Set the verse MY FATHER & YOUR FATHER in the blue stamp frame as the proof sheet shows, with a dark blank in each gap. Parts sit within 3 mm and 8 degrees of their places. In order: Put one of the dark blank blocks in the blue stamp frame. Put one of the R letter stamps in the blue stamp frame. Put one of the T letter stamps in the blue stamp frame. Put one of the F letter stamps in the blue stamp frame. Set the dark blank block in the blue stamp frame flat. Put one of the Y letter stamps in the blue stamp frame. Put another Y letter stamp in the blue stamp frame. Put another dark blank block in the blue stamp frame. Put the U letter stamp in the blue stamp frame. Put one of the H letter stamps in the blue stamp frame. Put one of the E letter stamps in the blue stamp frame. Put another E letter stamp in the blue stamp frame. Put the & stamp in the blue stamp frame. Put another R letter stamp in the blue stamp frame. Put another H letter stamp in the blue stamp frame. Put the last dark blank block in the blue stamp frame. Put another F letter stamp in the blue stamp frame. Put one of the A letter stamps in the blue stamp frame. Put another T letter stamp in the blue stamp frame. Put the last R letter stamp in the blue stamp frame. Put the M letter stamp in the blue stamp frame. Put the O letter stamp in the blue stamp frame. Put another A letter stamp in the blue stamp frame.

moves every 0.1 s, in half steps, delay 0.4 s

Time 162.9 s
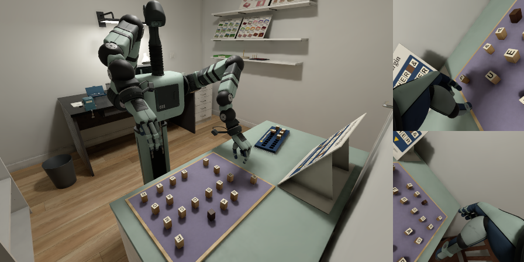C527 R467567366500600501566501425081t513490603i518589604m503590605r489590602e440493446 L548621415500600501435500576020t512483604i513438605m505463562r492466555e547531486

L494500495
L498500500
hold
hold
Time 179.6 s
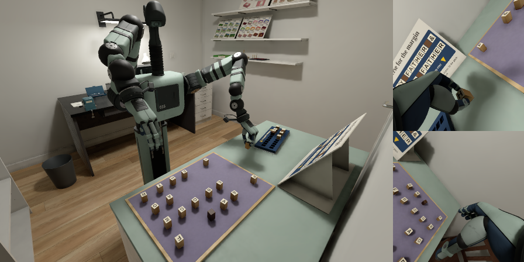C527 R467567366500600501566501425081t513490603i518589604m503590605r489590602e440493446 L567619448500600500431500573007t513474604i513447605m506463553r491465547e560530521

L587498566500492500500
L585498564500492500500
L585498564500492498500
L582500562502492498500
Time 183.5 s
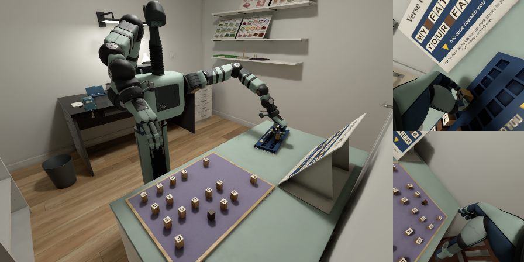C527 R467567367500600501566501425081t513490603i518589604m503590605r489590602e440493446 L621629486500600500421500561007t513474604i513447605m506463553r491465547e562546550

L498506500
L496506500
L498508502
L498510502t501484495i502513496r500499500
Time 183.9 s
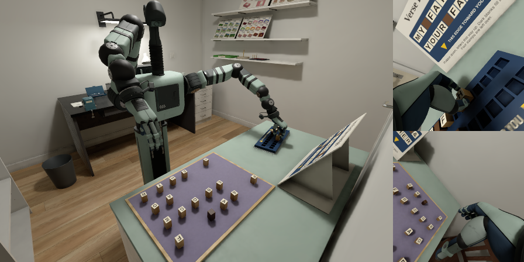C527 R467567367500600501566501425081t513490603i518589604m503590605r489590602e440493446 L621631486500600500421500562007t513474604i513447605m506463553r491465547e563547549

L498508500
hold
hold
hold
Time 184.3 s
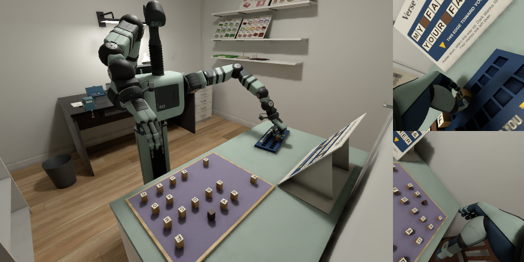C527 R467567367500600501566501425081t513490603i518589604m503590605r489590602e440493446 L621633486500600500421500562007t513475604i513447605m506463553r491464547e563547548

hold
Lt500492498i501507498
L498500500t500499500i500500501
Lt500501500i500499500
hold
L498498500t500500499i500499499
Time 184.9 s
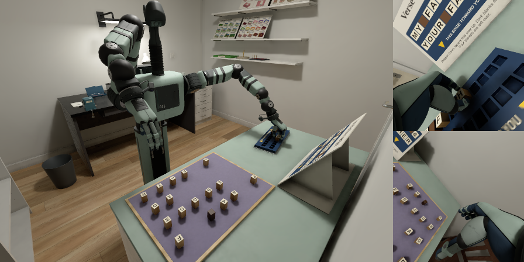C527 R467567367500600501566501425081t513490603i518589604m503590605r489590602e440493446 L621634486500600500421500562007t513474604i513447605m506463553r491464547e563548548

L498492502t500501500
L498482502t500503500i500496500
L496472500i500497500
L489458493m500501503r500501503e495492509
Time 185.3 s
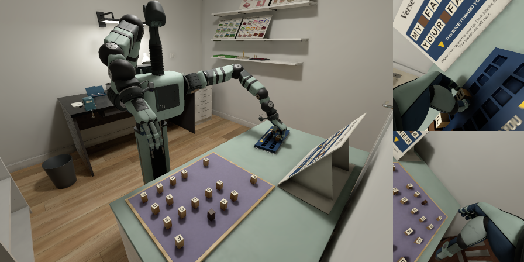C527 R467567367500600501566501425081t513490603i518589604m503590605r489590602e440493446 L621634486500600500421500562010t512477604i513446605m506463553r491464547e563548548

L478450481t500502500i500498500m500501506r500502505
L456452461500502500500t500504500i500496500m500500507r500502506
L434462438m500500505
L416478422502502500500m500500504r500501503
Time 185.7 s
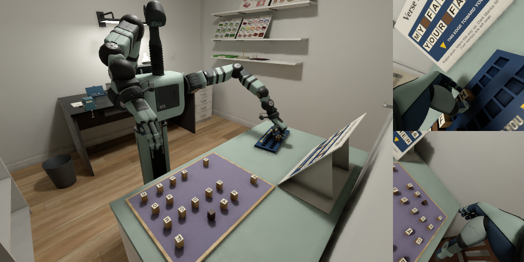C527 R468567367500600501566501425081t513490603i518589604m503590605r489590602e440493446 L621631486500600500421500562014t512479604i513443605m506463553r491464547e563547549

L405490411502504500500r500500502
L400496406500504498500
L400498406r500500501e504474412
L400498406500502500500e499478403
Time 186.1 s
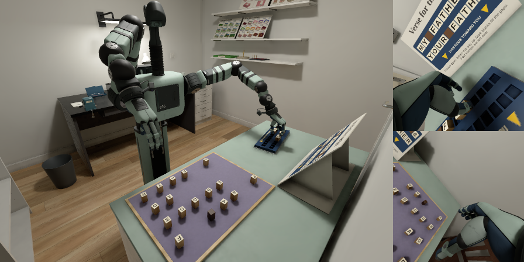C527 R467567367500600501566501425081t513490603i518589604m503590605r489590602e440493446 L613622478500600499422500562018t512482604i513439605m506464560r492466553e562543548

L400498406500504500500
L400498406
L400496406500502500500
L400496406500504500500
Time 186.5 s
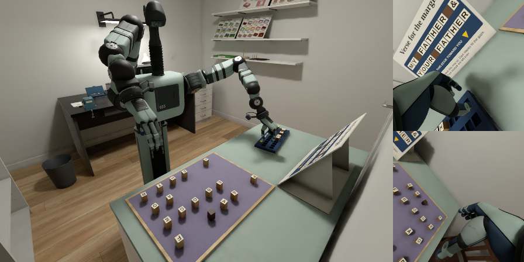C527 R467567366500600501566501425081t513490603i518589604m503590605r489590602e440493446 L593621458500600500423500564020t512483604i513438605m506464562r492466555e563536533

L402496404
L402498406498502500500e448506391
L400498406498502500500e441514397
L402498406500504500500
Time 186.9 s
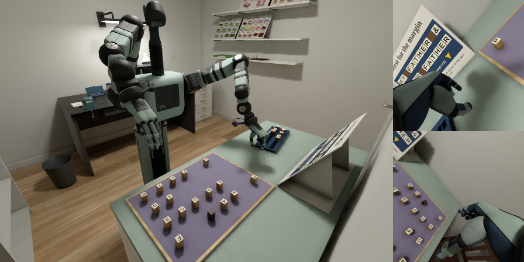C527 R467567366500600501566501425081t513490603i518589604m503590605r489590602e440493446 L572621438500600500424500566020t512483604i513438605m506464562r492466555e559531510

L402498406500504500500
L407498413
L414498422498502500500
L431500436
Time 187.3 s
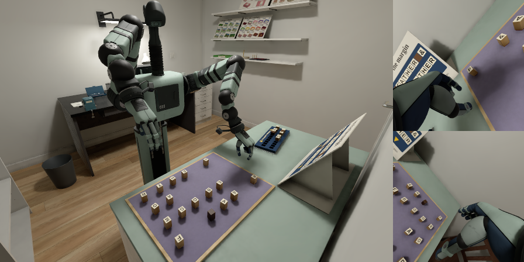C527 R467567366500600501566501425081t513490603i518589604m503590605r489590602e440493446 L551621418500600500426500567020t512483604i513438605m506464562r492466555e548531487

L449500452500502500500
L469500472500502500500
L481500486
L494500495
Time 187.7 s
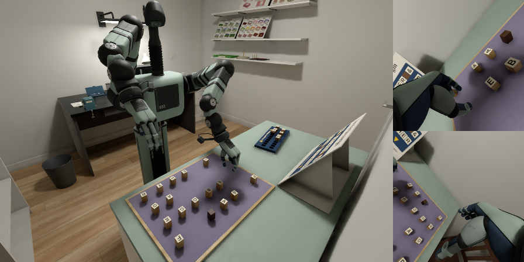C527 R467567366500600501566501425081t513490603i518589604m503590605r489590602e440493446 L531621399500600500427500569020t512483604i513438605m506464562r492466555e531534469

hold
hold
hold
hold
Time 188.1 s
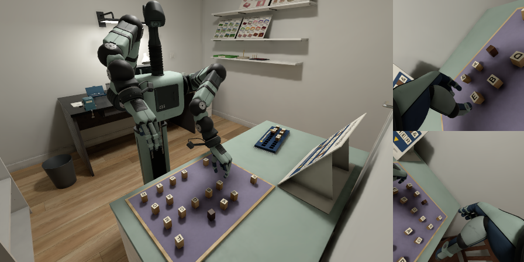C527 R467567366500600501566501425081t513490603i518589604m503590605r489590602e440493446 L523621392500600501428499569020t512483604i513438605m506464562r492466555e523537463

hold
L504498504
hold
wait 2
L500514502
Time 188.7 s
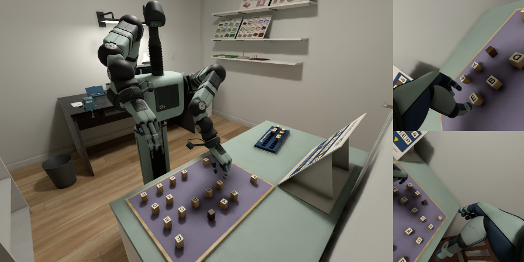C527 R467567366500600501566501425081t513490603i518589604m503590605r489590602e440493446 L523621391500600500428500569020t512483604i513438605m506464562r492466555e523537463

L500528502t501499500
L500542502500502500500t500498500i500501500
L500544500t501493499i501506499m500500499r500500499
L500538502t500498500i500501500m499500500r500500501
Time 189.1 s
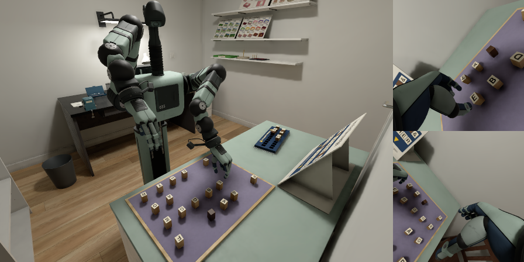C527 R467567366500600501566501425081t513490603i518589604m503590605r489590602e440493446 L524622391500600500428500569020t512483604i513438605m506464562r492466555e523537463

L498528502t500499500r500500501e503528494
L498516504t500495499i500504500m500500499r500500499
L502506502t500499501i500501501m500500501r500500499
Lt500498501i500503501
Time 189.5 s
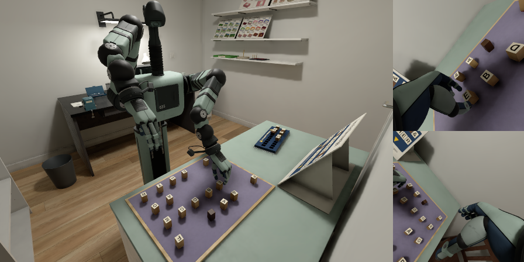C527 R467567366500600501566501425081t513490603i518589604m503590605r489590602e440493446 L524630391500600500429500570014t513479604i513441604m506464562r492466555e523542461

L500500502t500498501i500503501r500500501
Lt500496500i500506500
Lt500495499i500505499m500499500
L500496504t500489497i501511497m500500498r500500498
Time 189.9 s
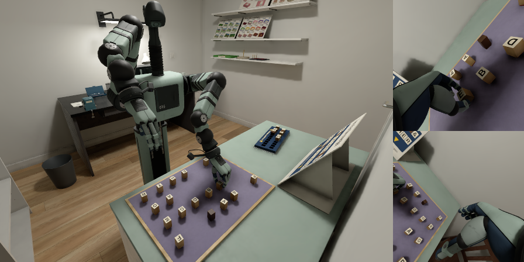C527 R467567366500600501566501425081t513490603i518589604m503590605r489590602e440493446 L524634391500600500429500570012t513477604i513442605m505464562r492466555e523546461

L500486504t501483494i502516494m500500497
L502474504r500500497
L507456509t502485495m500500497
L516444518t502484495i503516495r500500498
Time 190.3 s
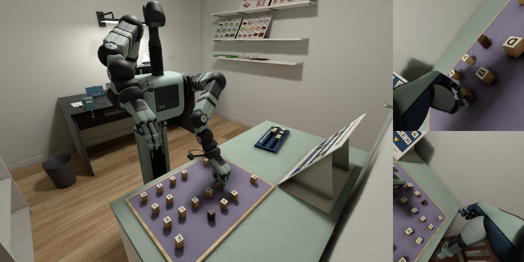C527 R467567366500600501566501425081t513490603i518589604m503590605r489590602e440493446 L524634391500600500429500570008t513475605i513446606m505464562r492466556e523546461

L538444538500498500500t502483494i503517494m500500497r500500498
L556456559
L574472575500496500500i502516494m500500497r500500498
L581486582t501485495r500500498
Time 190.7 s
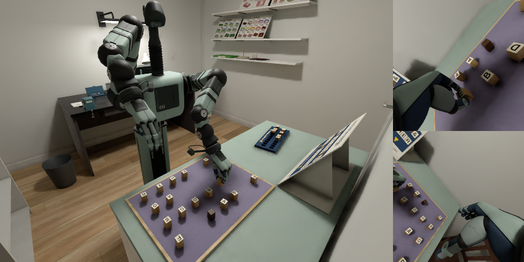C527 R467567366500600501566501425081t513490603i518589604m503590605r489590602e440493446 L524627392500600500429500570006t513474604i513447605m505464559r492466553e524542462

L583496584500496500500e574486573
L583498584i503515495m500499498r500499498e570494576
L581500582500498500500e563496580
L581500582500496500500e557498585
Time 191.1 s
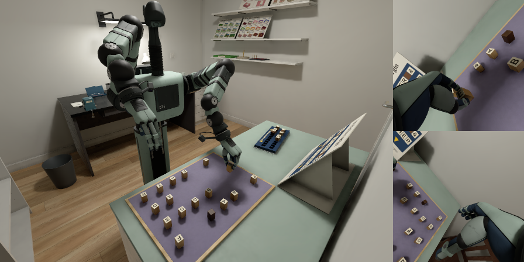C527 R467567366500600501566501425081t513490603i518589604m503590605r489590602e440493446 L537620404500600500427500569006t513473604i513447605m505463556r492466550e534533472

L581500582
L581498582502498500500t502485496i501515495m500500499r500499499
L581498582502498500500
L581500584500496500500
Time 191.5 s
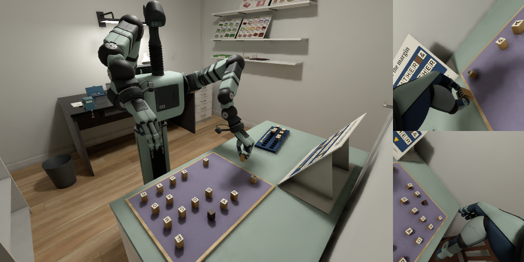C527 R467567366500600501566501425081t513490603i518589604m503590605r489590602e440493446 L555619421500600500426500567006t512474604i514447605m505463553r492465548e549530488

L581500584500496500500t502486496i502513496
L581498582500496500500t502488496i502511496r500499500e522522593
L581498582t502490497i502510497
L581500582500496500500t501492498i501508498
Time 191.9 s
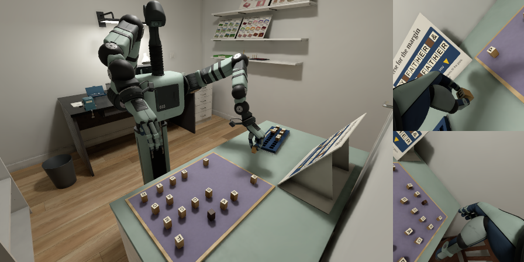C527 R467567366500600501566501425081t513490603i518589604m503590605r489590602e440493446 L572619438500600500425500566007t512474605i513447605m505463553r492464547e558530508

L580498579t501490497i501510497
L580498579500496500500t501489496i502512496
L578500579t501489497
L574502575500498500500
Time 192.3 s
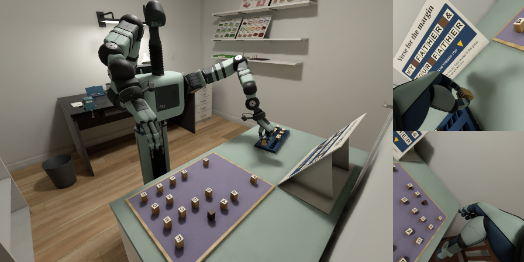C527 R467567367500600501566501425081t513490603i518589604m503590605r489590602e440493446 L590619455500600500423500564007t513474605i513446605m505463552r492464547e562534528

L563506563500498500500t501484495i502515495e498526534
L549514550t502483494i502516495e502526518
L529528529
L511538513500498498500
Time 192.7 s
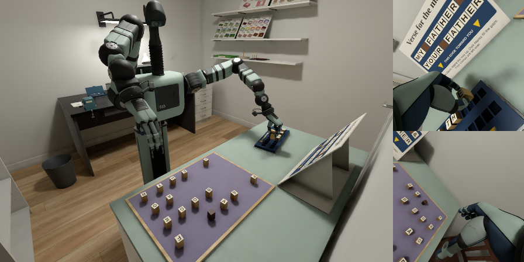C527 R467567367500600501566501425081t513490603i518589604m503590605r489590602e440493446 L607620472500600500422500562007t513474604i513447605m505463552r492463547e562539543

L502534504t501486495i502515495
L498520500t501487496i502514496
L496508500500500500500t501488496i502513496
hold
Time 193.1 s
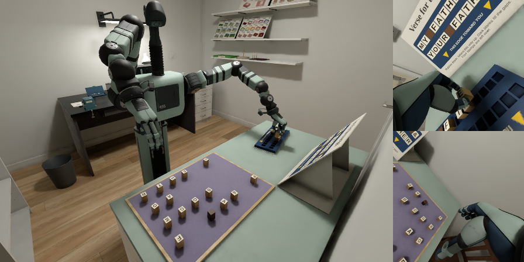C527 R468567367500600501566501425081t513490603i518589604m503590605r489590602e440493446 L617623481500600500421500562006t513473604i513446605m505463552r492463547e562544549

Lt501489497i502512496
Lt501490497
Li502511497
Lt501488496i502512496
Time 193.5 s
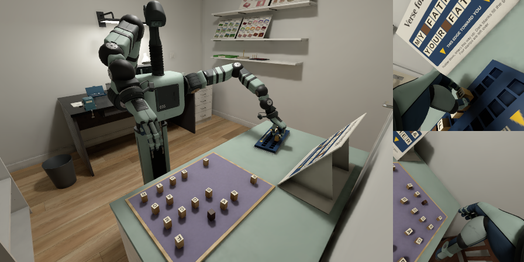C527 R467567367500600501566501425081t513490603i518589604m503590605r489590602e440493446 L617629481500600500421500561006t513473604i513446606m505463552r492463547e563546548

L496496500t501487496i502513496
L494496497
Lt501486495i502514495
hold
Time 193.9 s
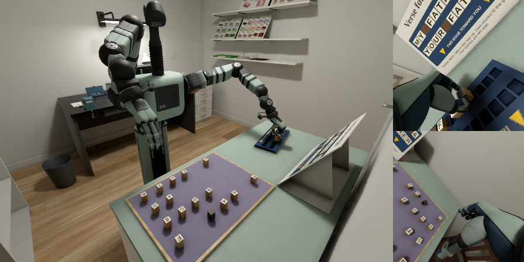C527 R467567367500600501566501425081t513490603i518589604m503590605r489590602e440493446 L617629481500600500421500561007t513474604i513446605m505463552r492463547e563546548

hold
Lt501484495i503516495
Li503516494
Lt501483494i503517494
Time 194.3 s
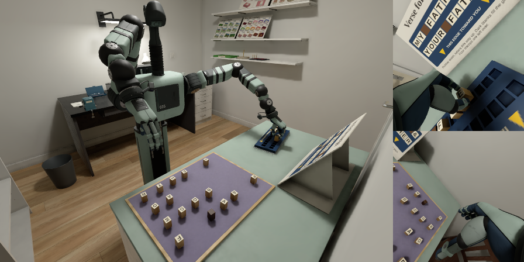C527 R467567367500600501566501425081t513490603i518589604m503590605r489590602e440493446 L617628481500600500421500561007t513474604i513446605m505463552r492463547e563545547

hold
hold
L496500502500502500500
L496504502500504500500
L498506502
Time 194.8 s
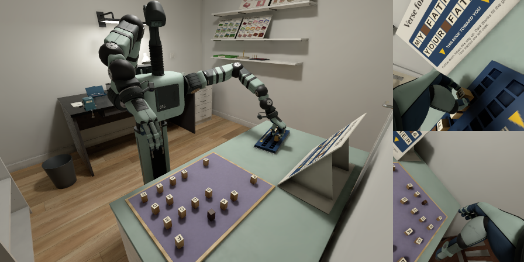C527 R467567367500600501566501425081t513490603i518589604m503590605r489590602e440493446 L617629481500600500421500561006t513474604i513447605m505463552r492463547e563545547

L498508502
L498508500
L498506500
L498506500
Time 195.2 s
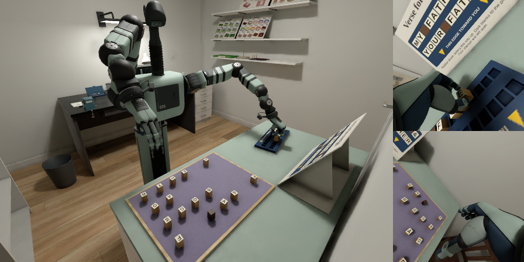C527 R467567367500600501566501425081t513490603i518589604m503590605r489590602e440493446 L616629481500600500422500562006t512473604i514447605m505463552r492463547e563546548

L496508502
L496508502
L498508502
L498506500
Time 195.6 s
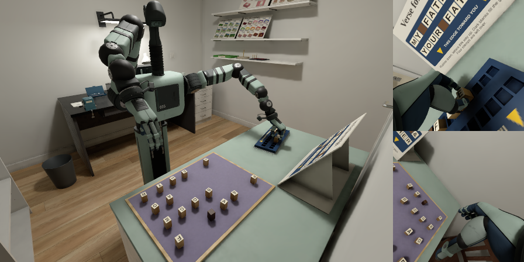C527 R467567367500600501566501425081t513490603i518589604m503590605r489590602e440493446 L617631481500600500422500562006t512473604i514447605m505463552r492463547e563546547

hold
hold
hold
Lt501492498i501509498
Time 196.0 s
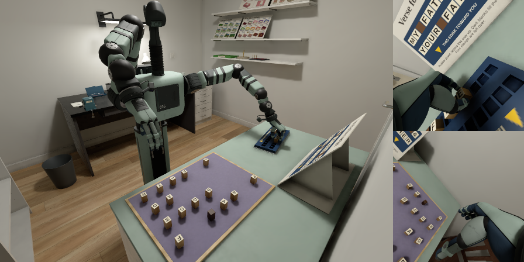C527 R467567367500600501566501425081t513490603i518589604m503590605r489590602e440493446 L617633481500600500422500562006t513473604i514446605m505463552r492463547e563547546

L498500502t500499500i500500501
Lt500501500i500499500
hold
L498496500t500501500i500500499
L496492500i500499500
L496482500t500504500i500496500
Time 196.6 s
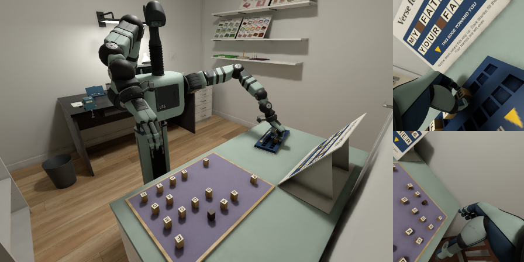C527 R467567367500600501566501425081t513490603i518589604m503590605r489590602e440493446 L617634481500600500422500562008t513474604i513446606m505463552r492463547e564547546

L496472500
L489458495500502500500i500498500m500501502r500501502
L475450489i499500500m500500505r500501504
L449452474500502500500t500504500i499497500m500500506r500501504
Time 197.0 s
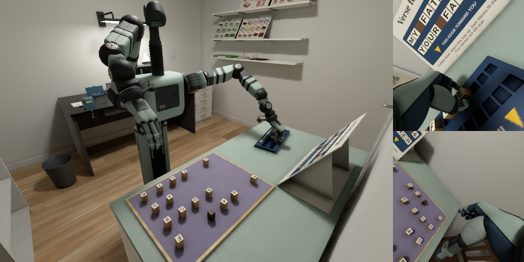C527 R468567367500600501566501425081t513490603i518589604m503590605r489590602e440493446 L617634481500600500422500562010t512476604i513444606m505463552r492463547e564547546

L422460459500504500500t500504500m500500505r500501505
L400476444500506500500m500500502r500501504e500480484
L386488437500508500500m500500502r500501503
L382498436500506500500m500500502r500501502
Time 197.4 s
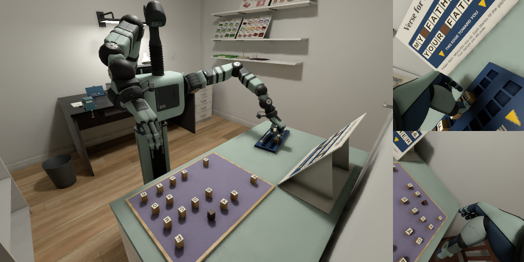C527 R467567367500600501566501425081t513490603i518589604m503590605r489590602e440493446 L614626480500600500422500563014t512479604i513441606m505463555r492464549e562544548

L381498434500506500500
L379498434500506500500m500500502
L379496434500508500500
L380498436500508500500e484468388
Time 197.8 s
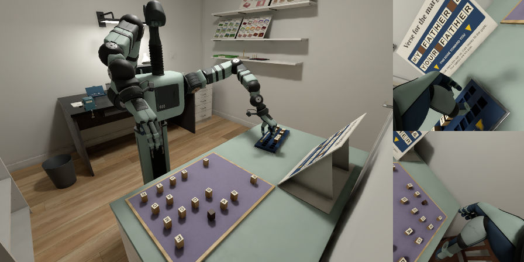C527 R467567367500600501566501425081t513490603i518589604m503590605r489590602e440493446 L595621469500600500425500566020t512483604i512438606m505463559r492466554e562540546

L383498434500506500500m500500501e473474378
L381498434500506500500
L383498434500506500500
L381498434500506500500
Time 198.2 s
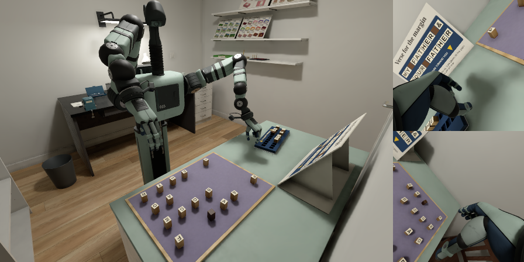C527 R467567366500600501566501425081t513490603i518589604m503590605r489590602e440493446 L570621455500600500428500569020t512483604i512438606m505463562r492466555e561531528

L380498436498506500500e424492385
L380498436498506500500e419498396
L382498436500506500500e412504408
L383498434500508500500e407508417
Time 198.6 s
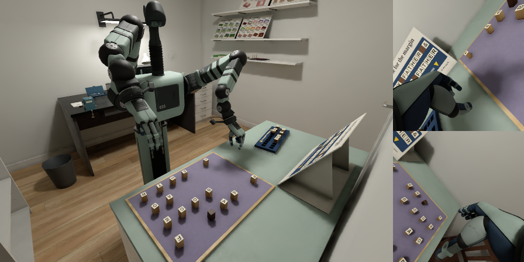C527 R467567366500600501566501425081t513490603i518589604m503590605r489590602e440493446 L545621441500600500432500573020t512483604i512438606m505464562r492466555e553525501

L384498437500508500500e411512432
L390498441498506500500e412516442
L395500446498506500500e417520452
L418500457
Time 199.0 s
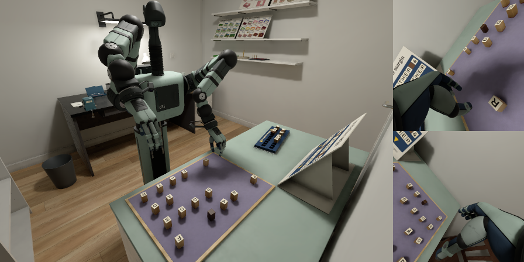C527 R467567366500600501566501425081t513490603i518589604m503590605r489590602e440493446 L520621427500600500435500576020t512483604i512438606m505464562r492466555e535524478

L437500467500504500500e457522475
L462500482e484524482
L481502492e497524488
L494500497e500510496
